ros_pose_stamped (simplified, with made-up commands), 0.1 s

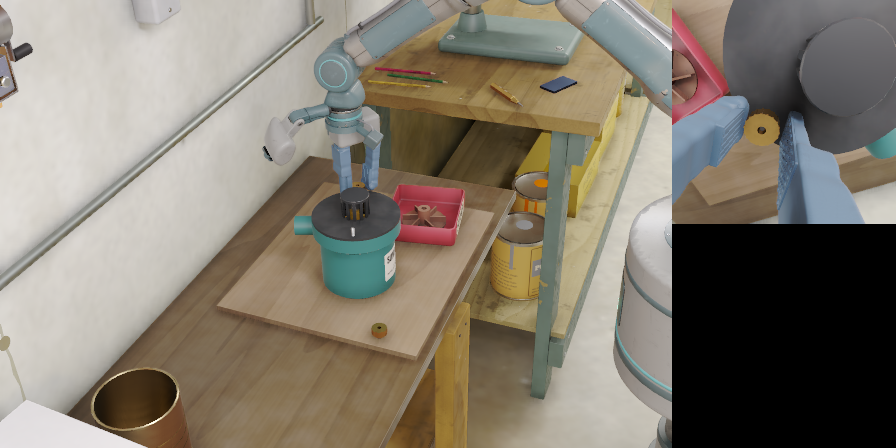R 661 104 171, 0 0 -100, 55 84 0, 30. Base. Camera -58 1294 1017, 45 -70 -55, -86 -50 -6
pose: {position: {x: 0.6608, y: 0.1044, z: 0.1706}, orientation: {x: -0.285, y: -0.958, z: 0.002, w: 0.002}}
gripper: {position: 0.0303}
base: {forward: 0.0000, left: 0.0000, turn_left: 0.000}

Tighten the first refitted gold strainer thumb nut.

pose: {position: {x: 0.6532, y: 0.1067, z: 0.1700}, orientation: {x: -0.030, y: -1.000, z: 0.001, w: 0.006}}
